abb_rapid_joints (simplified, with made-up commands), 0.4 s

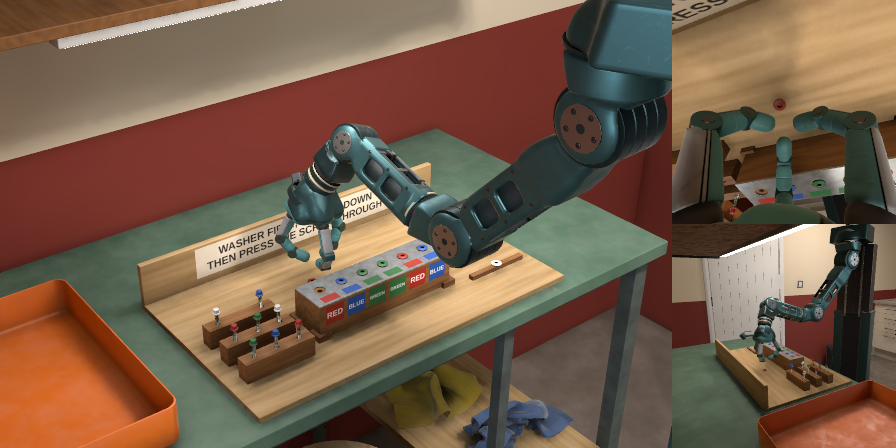R joints 23 35 74 26 -79 140, 588 -169 57, -1 0 -100, -95 -31 1, 24, tips 0 -20 136, 18 10 136, -18 10 136. Torso joints 712. Base. Camera -156 1149 987, 41 -77 -49, -88 -47 -1
MoveAbsJ [23.5,35.0,74.0,25.8,-78.9,140.2], v10, fine, tool0;
g_MoveTo 24.1;
Set_thumb [0.0,-20.2,136.1];
Set_index [17.6,10.2,136.2];
Set_middle [-17.7,10.2,136.5];
Set_torso [711.9];
Set_base [0.0,0.0,0.0];

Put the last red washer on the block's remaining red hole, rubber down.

MoveAbsJ [22.8,35.4,69.5,25.6,-73.7,139.5], v50, fine, tool0;
g_MoveTo 24.2;
Set_thumb [0.0,-20.3,136.1];
Set_index [17.7,10.3,136.2];
Set_middle [-18.0,10.0,136.4];
